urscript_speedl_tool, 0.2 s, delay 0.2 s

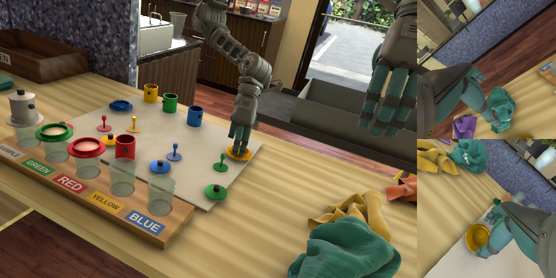R 160 423 751, -1 100 0, -24 0 -97, 71, tips 15 4 124, 24 90 126, 7 90 126, -10 40 66. L 267 148 413, 0 100 0, 45 0 89, 96, tips 15 12 123, 21 -106 124, 4 -106 125, -13 -107 122. Camera 471, 8 49 87, 99 -15 0

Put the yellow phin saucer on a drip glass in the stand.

speedl(in_tool([-0.001, 0.000, 0.035, 0.00, 0.00, 0.00]), a=5) # right
rq_move(66) # right
set_thumb([0.000, 0.000, 0.000]) # right
set_index([0.000, 0.000, 0.000]) # right
set_middle([0.000, 0.000, 0.000]) # right
set_ring([0.000, 0.000, 0.000]) # right
speedl(in_tool([0.000, 0.000, 0.000, 0.00, 0.00, 0.00]), a=5) # left
rq_move(0) # left
set_thumb([0.000, 0.000, 0.000]) # left
set_index([0.000, 0.000, 0.000]) # left
set_middle([0.000, 0.000, 0.000]) # left
set_ring([0.000, 0.000, 0.000]) # left
